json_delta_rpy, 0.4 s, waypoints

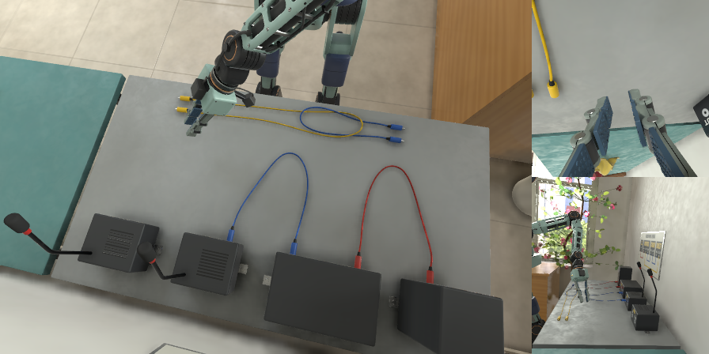R 465 -239 94, 28 -56 -78, 90 44 1, 25. Base. Camera 750 66 761, -26 -11 -96, -21 98 -6

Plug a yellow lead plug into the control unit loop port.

{"arm": {"position": {"x": -82.7, "y": -63.4, "z": -26.8}, "rotation": {"roll": -0.3, "pitch": 0.0, "yaw": -23.2}}}
